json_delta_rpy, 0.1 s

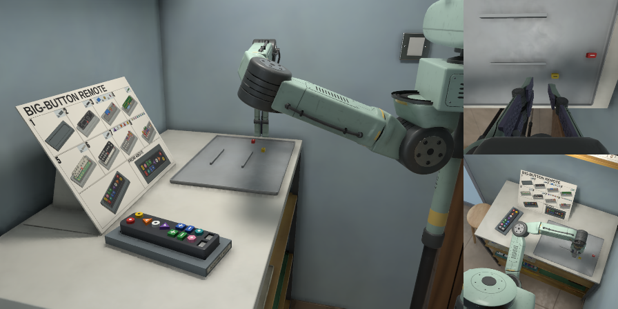R 611 -289 91, -1 1 -100, -4 -100 -1, 27. Camera 444 846 419, 22 -92 -34, -97 -23 0

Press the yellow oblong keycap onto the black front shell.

{"arm": {"position": {"x": -1.1, "y": -10.3, "z": -10.9}, "rotation": {"roll": 0.1, "pitch": 0.1, "yaw": 0.4}}}
